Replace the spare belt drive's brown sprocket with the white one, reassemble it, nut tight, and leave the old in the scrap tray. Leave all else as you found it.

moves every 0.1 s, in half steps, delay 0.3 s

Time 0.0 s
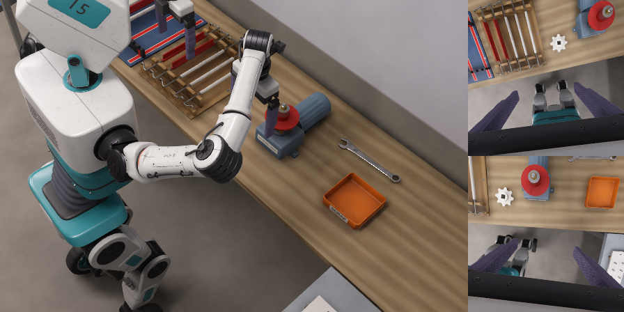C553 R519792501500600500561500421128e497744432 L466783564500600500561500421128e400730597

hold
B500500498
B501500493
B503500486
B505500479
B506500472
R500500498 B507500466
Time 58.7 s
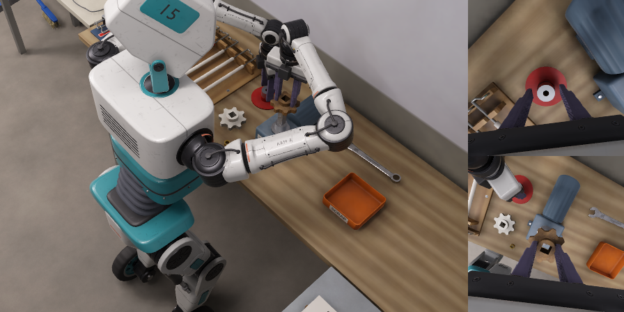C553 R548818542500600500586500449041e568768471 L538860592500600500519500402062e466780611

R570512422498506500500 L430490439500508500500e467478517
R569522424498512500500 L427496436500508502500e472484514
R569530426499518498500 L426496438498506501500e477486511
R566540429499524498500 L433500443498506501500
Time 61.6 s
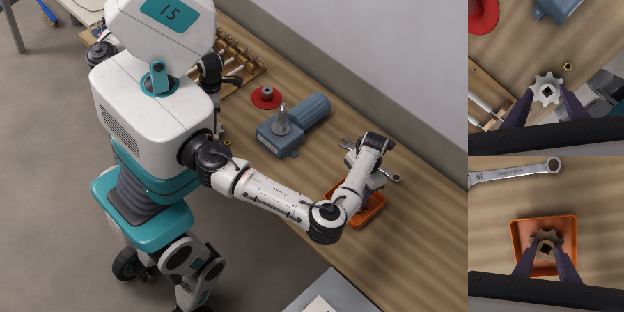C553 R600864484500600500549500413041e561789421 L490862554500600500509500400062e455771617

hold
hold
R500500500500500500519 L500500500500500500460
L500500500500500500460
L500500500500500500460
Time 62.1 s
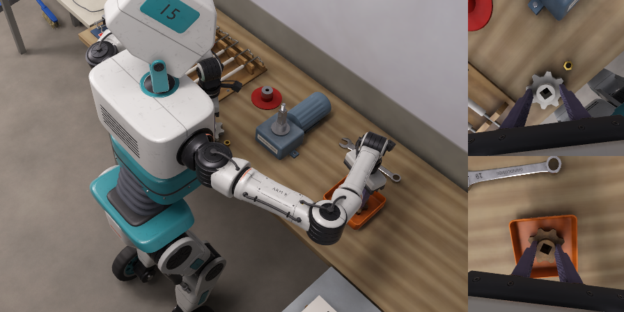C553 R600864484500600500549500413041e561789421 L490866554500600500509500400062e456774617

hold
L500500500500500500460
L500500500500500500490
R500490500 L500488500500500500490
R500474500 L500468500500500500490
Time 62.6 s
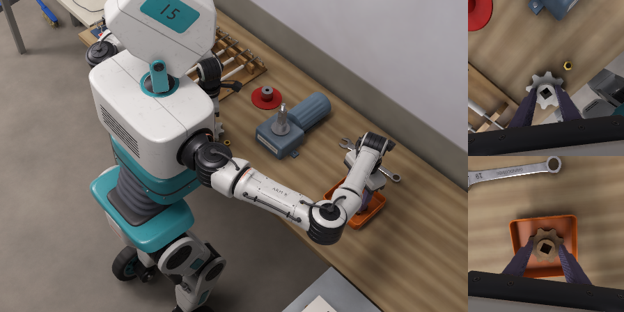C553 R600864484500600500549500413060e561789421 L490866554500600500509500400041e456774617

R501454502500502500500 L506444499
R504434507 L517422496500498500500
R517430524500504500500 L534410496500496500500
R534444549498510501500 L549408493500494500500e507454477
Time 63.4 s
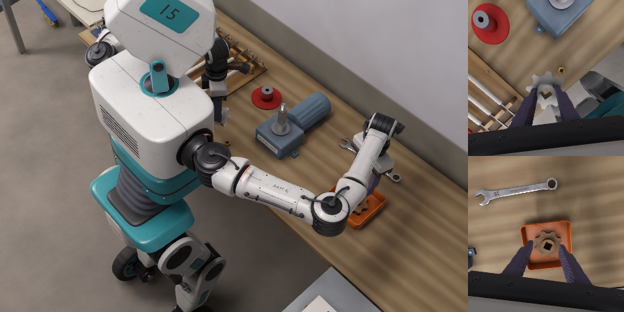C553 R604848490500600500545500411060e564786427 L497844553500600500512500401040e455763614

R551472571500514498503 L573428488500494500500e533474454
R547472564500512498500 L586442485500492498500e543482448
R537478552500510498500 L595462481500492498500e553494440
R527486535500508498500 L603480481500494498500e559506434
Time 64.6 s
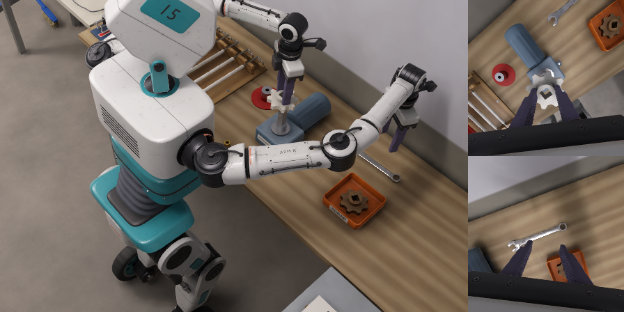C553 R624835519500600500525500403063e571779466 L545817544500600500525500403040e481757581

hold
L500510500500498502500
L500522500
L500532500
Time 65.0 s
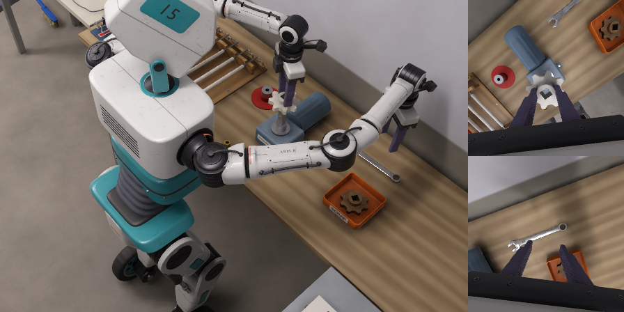C553 R624835519500600500525500403063e571779466 L546818544501600500525500403040e481758581

L500532500
L500524500
L500516500
L500514500
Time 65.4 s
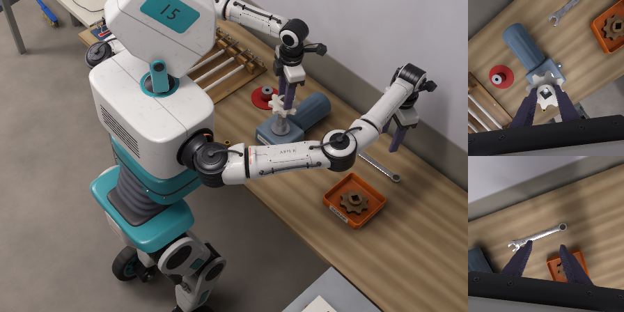C553 R624835519500600500525500403063e571779466 L546822544500600500526500403040e482760581

L500510500
L500506500
hold
hold
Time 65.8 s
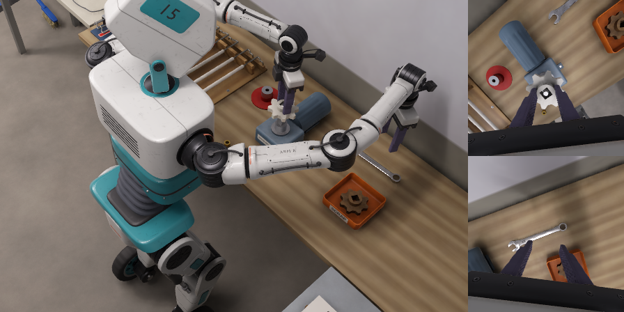C553 R624835519500600500525500403063e571779466 L546827544500600500526500403041e482762582

hold
L500518500
L500538500
L500550500e503514505
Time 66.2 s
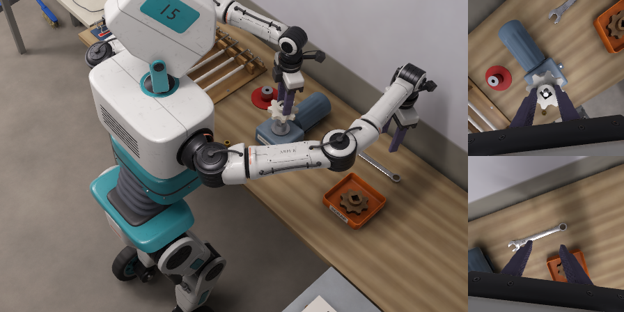C553 R624835519500600500525500403063e571779466 L546828544500600500526500403040e482763583

L498550500
L498540500
L500528500500500500519
L500514500
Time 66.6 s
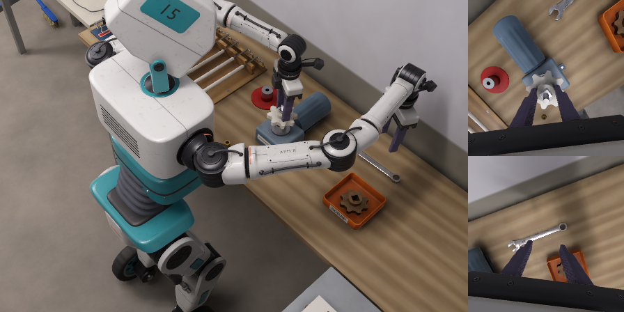C553 R624835519500600500525500403063e571779466 L546836544500600500526500403040e483765583

hold
hold
hold
hold
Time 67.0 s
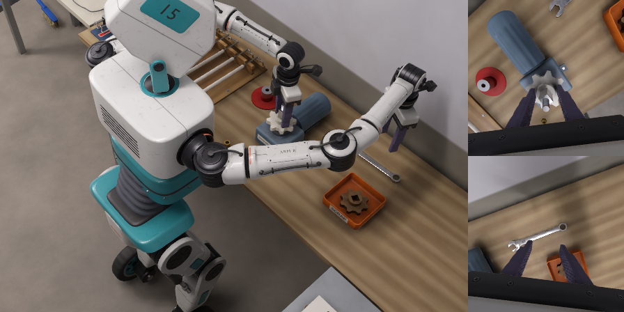C553 R624835519500600500525500403063e571779466 L546841544500600500526500403058e483768584

L500480500
L500460500
L500438500
L500424500
L498422508
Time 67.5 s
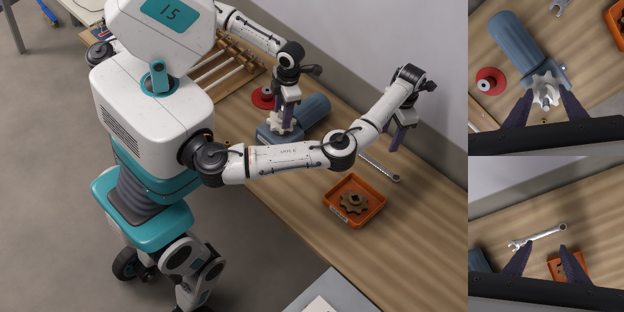C553 R624835519500600500525500403063e571779466 L546840544500600500526500403059e483767584

L495432523e486466499
L491460555e478476526
L486490585e469494552
L483506599e465506562
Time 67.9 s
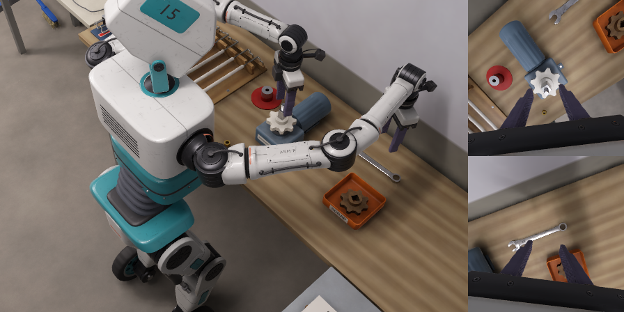C553 R624835519500600500525500403063e571779466 L546824544500600500526500403059e482761583

L481512600500500500503e466510560
L482524596e466516556
L483538591e470522550
L486556579e475530544
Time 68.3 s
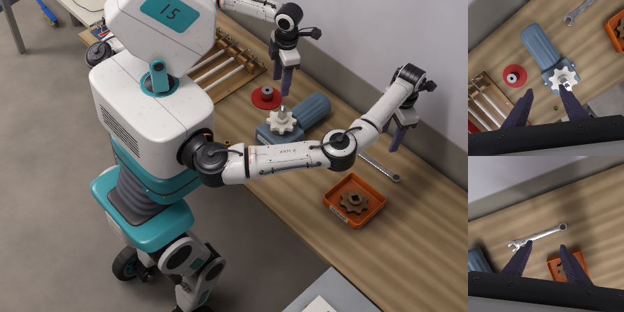C553 R624835519500600500525500403063e571779466 L543820561500600500526500403059e475759592

L488570567e481534537
L492582553e489540530
L492588541500498500500e490542526
L495584532e494538519
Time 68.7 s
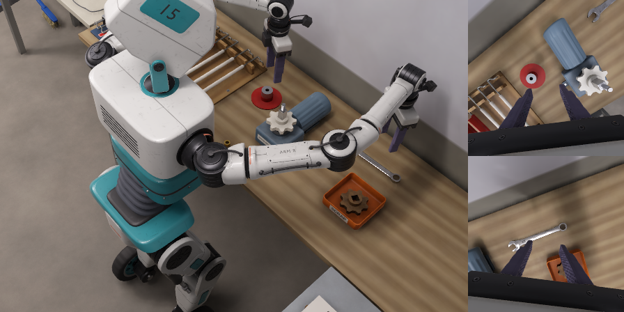C553 R624835519500600500525500403063e571779466 L540828580500600499526500403062e468764604

L496574524
L497556512
L499538504
L500518502
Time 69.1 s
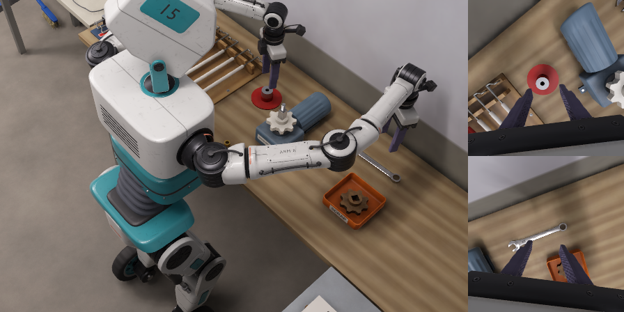C553 R624835519500600500525500403063e571779466 L538846590500600499527499404062e466773609

hold
L500500500
hold
L500502500
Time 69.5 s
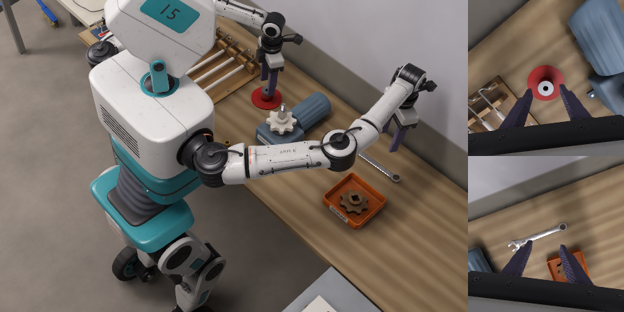C553 R624835519500600500525500403063e571779466 L538855592500600499527500404062e466777611

L502514500502500500500
L502530499
L502544499
L500550500
L500542500
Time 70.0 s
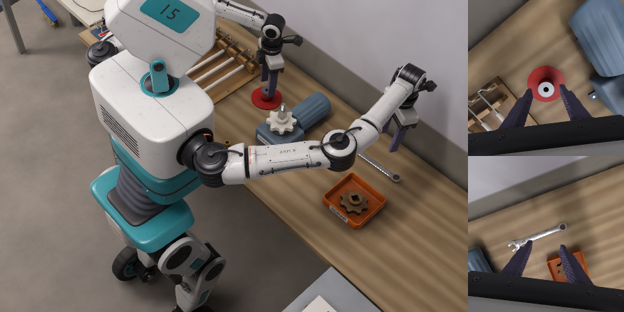C553 R624835519500600500525500403063e571779466 L538858592500600500527500404062e466778610

L500526500
L500512500
hold
L500500500
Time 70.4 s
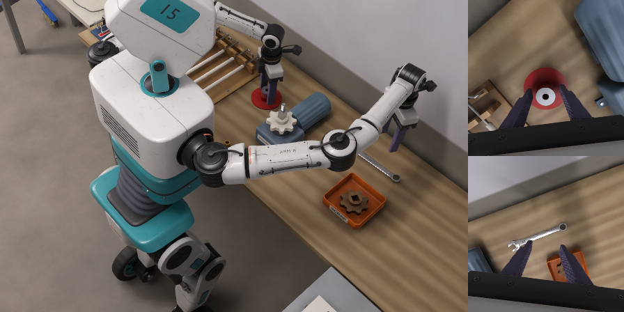C553 R624835519500600500525500403063e571779466 L538867592500600500527500404062e467783610

hold
L500500500500500500460
L500500500500500500460
L500500500500500500460
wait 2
L500500500500500500460
L500500500500500500490
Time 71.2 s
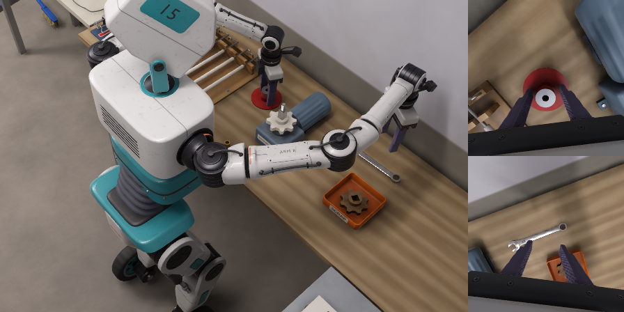C553 R624835519500600500525500403063e571779466 L538868592500600500527500404062e467784610

L500500500500500500490
R500502500500502500497 L500496500500500500490
R500506500500512500500 L500478500
R500510500500524500500 L500454500e494468501
R500516500500540500500 L501428496
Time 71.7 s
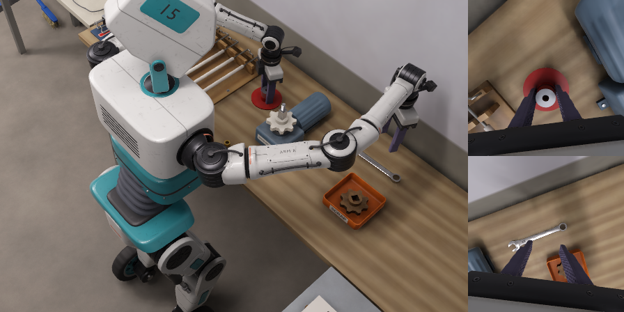C553 R624835519500600500525500403063e571779466 L538868592500600500527501404043e467784610

R500522500500552500494 L502406490
R500526500500560500500 L504396482
R500528498500564500496 L504394474e500448484
R500530498500566500500 L505396468e505448477
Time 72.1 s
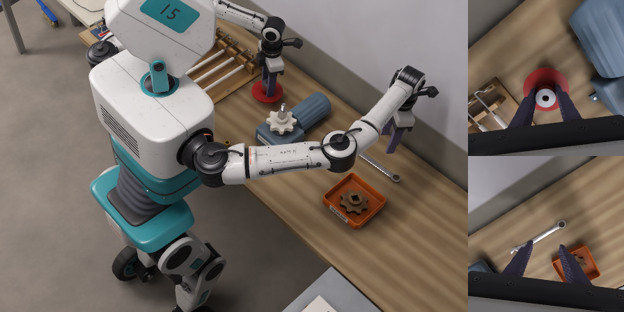C553 R624838519500600500502500400055e571780466 L538856591500600501527501404043e466779610

R500530500500566500500 L507400463e509450471
R500534500500560500500 L508412448e514456464
R500538500500552498500 L512426431e523462456
R500536500500532498500 L517450411e530474450
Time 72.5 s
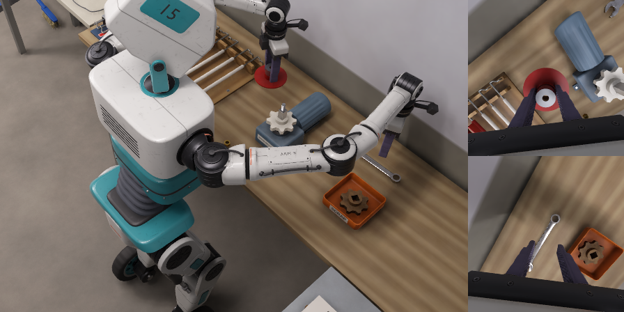C553 R624845519500600499455499411052e572783465 L539833585500600501527501404043e467768607

R500530500 L517472399e533482446
R500518500 L518490395e536492443
L518496395e534496440
L516500407e530498443
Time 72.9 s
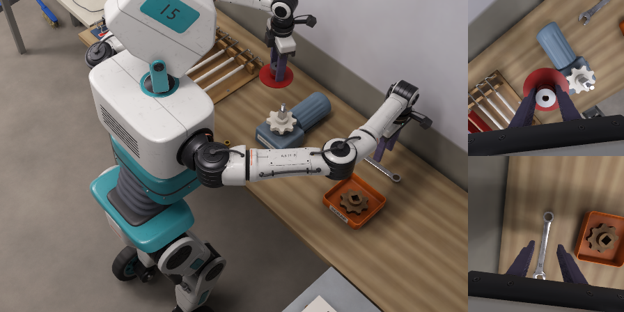C553 R624852519500600499429500429052e572786464 L542819569499600501527501404043e472759597

L513502425e523500452
L508514455e512506476
L502524482e505510497
L500518498e501510506
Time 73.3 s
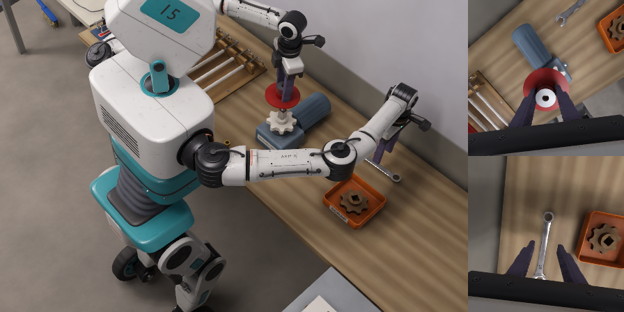C553 R624854519501600499430500429052e572787464 L545819547499600501527501404043e479758584

L500506502e499502504
L500500500
hold
R500504500 L500500500
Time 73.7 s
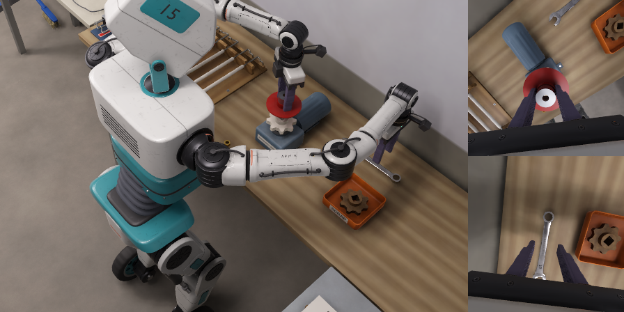C553 R624854519501600500430500429052e572787464 L546822543500600500527500404043e482760581

R502520500 L500512500
R504538501501502502500 L500524500
R503556503 L501530502
R503562503 L500532502
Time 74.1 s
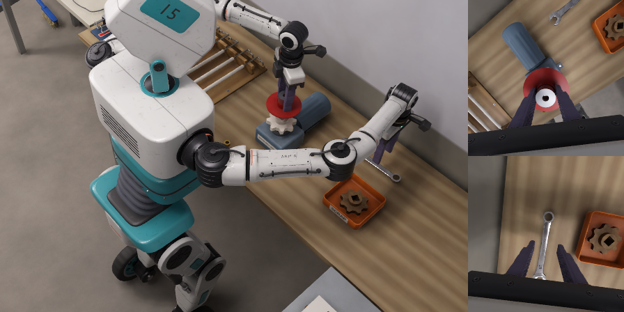C553 R624854519501600500430500429052e572787464 L546823543500600500527501404043e482760581

R500552502 L498528500
R500532500 L500522500
R500514500 L500522500
L500522500
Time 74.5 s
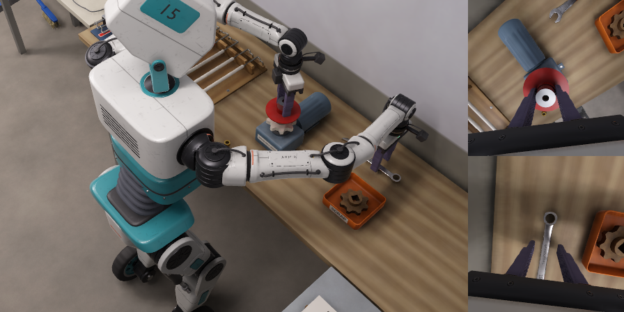C553 R625866519499600500429499430052e572792466 L546830544499600500527501404043e482763582

R500500500 L500520500
L500516500
L500510500
hold
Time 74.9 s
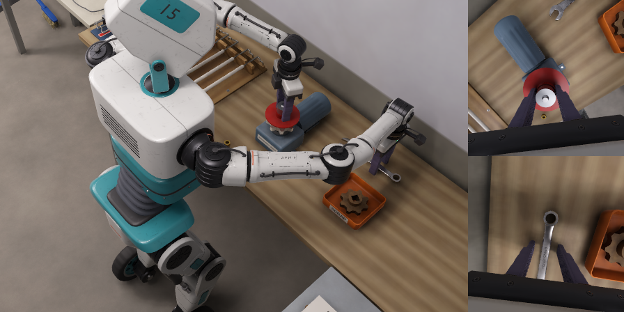C553 R624869519499600500429500430052e572794466 L546835544500600500527501404043e483765583

hold
R500500500500502500460 L500500500500500500519
R500500500500502500460
R500500500500500500460
hold
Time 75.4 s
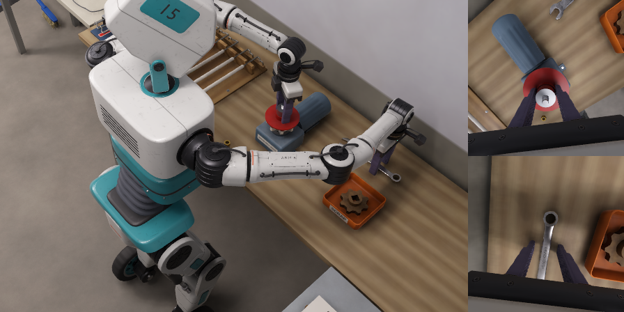C553 R625869519499600500429500430052e572794466 L546837544500600500527501404043e483766584

R500500500500500500460
R500500500500500500476
hold
hold
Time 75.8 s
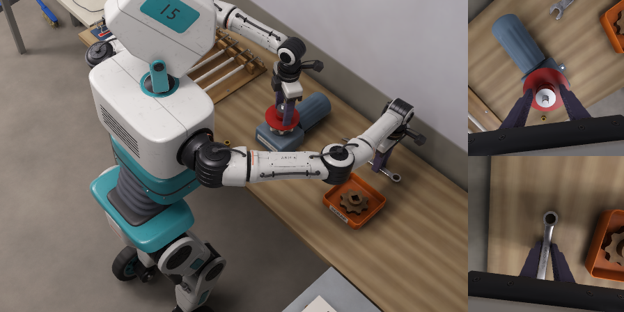C553 R625869519500600500429500430019e572794466 L546837544500600500527501404062e483767584

R500496500 L500496500
R500482500 L500480500500504500500e495484497
R500462500 L500460500500510500500
R500438500 L498436500500516500500
R500420502 L494426499498520500494
R501408502500498500500 L466442498498524500500
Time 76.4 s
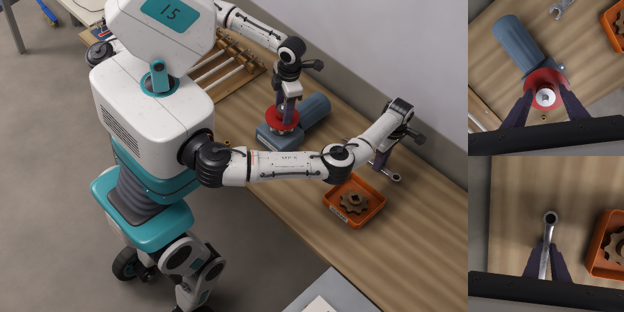C553 R625868519500600500429500430019e572793466 L546835544500600500526500403062e483765583

R503406503500496500500 L433466497500526500486
R501404502500494500500 L411488494500526500500e454474555
R497406497500494500500 L401506493500524500481
R482416479500494500500 L401526493500526500500
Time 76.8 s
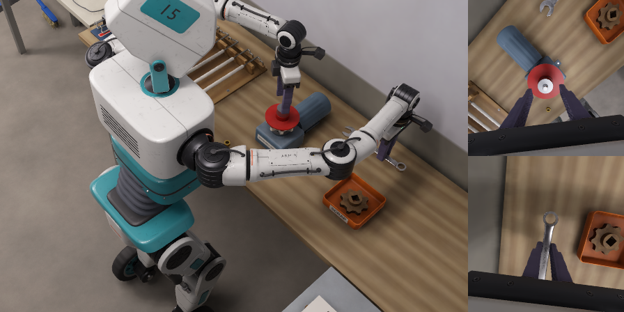C553 R625852519500600500429500429019e572786466 L543821543500600500511500401062e480759584

R468430462500494500500 L407544493500528502500
R455456446501494502500 L421564494500528502500
R448482441501494502500e494496412 L436580493500528502500e489530530
R451496456500496502500 L452592495500528502500e499536520
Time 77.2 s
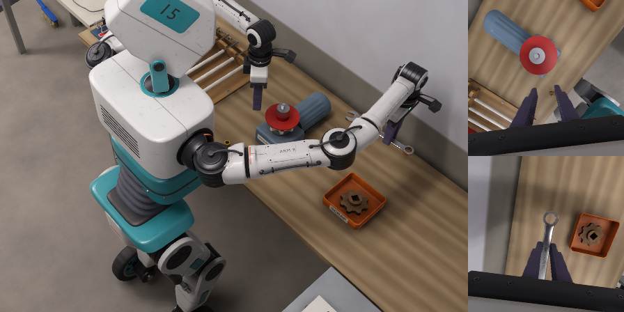C553 R623832518500600500432500426019e571778465 L523822542501600500491500400040e470756597

R454498477 L464594498500526502500e507542514
R464502498 L471590499500522502500
R472502508 L478578499500516500500
R484502507 L488558499500508500500
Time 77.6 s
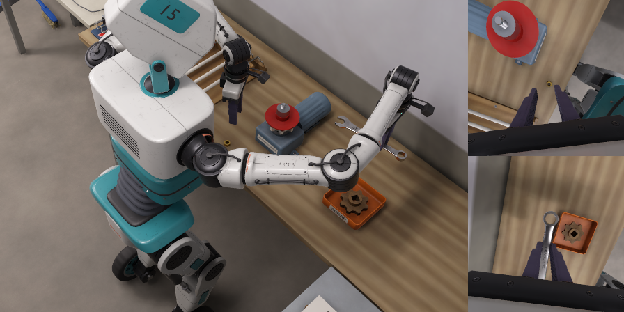C553 R613826507501600501436501424019e570776448 L508839541501600500470500405040e467762604

R493500503 L496540499
L500520500
L500506500
hold
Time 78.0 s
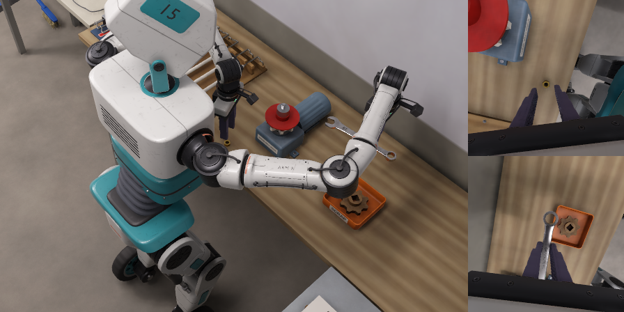C553 R607826507500600500436500424019e569777445 L503855541500600500458500409040e469771606

hold
L500512500500502500500
L502528500
L502540500500502500500
L500542500
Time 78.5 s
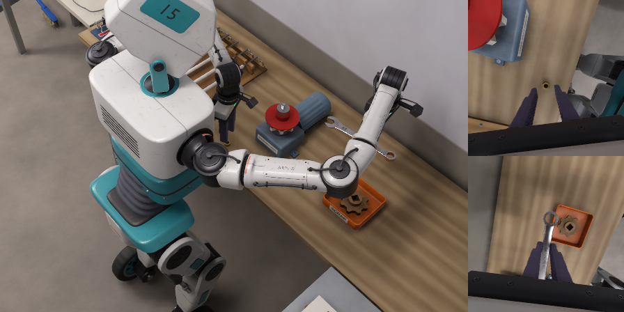C553 R607826507500600500435500424019e569777445 L503858541500600500459500409040e470772606

L500534498
L500524500
L500512500
hold
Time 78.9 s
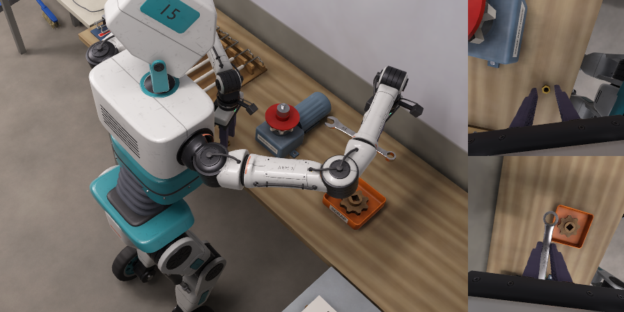C553 R607826507500600500436500424019e569777445 L504866541500600500457500410040e471777605

L500500500
hold
L500500500500500500460
hold
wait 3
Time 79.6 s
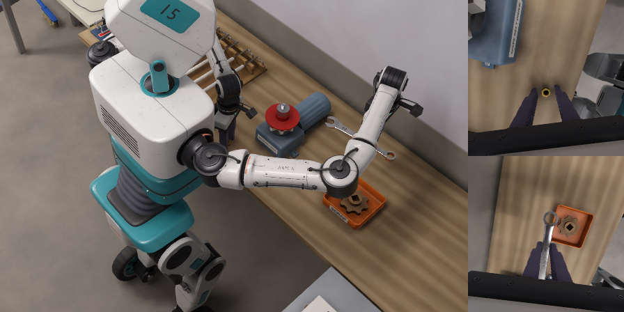C553 R607826507500600500436500424019e569777445 L504869541500600500457500410040e472779605

hold
L500496500e501490496
L500480500
L500460500
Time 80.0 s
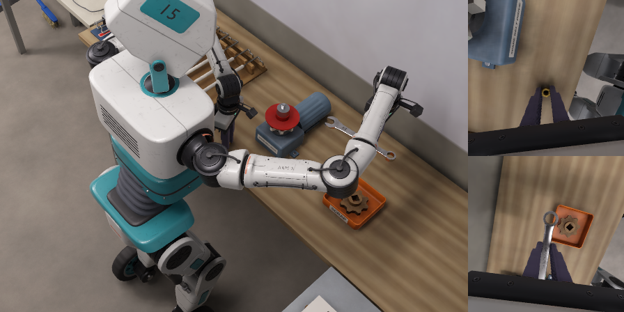C553 R607826507500600500436500424019e569777445 L504869541500600500457500410018e472779605

R500498500 L502434500500490500500
L504416501500478500500
L510416500500456500500
L514424501500436500500e490450489
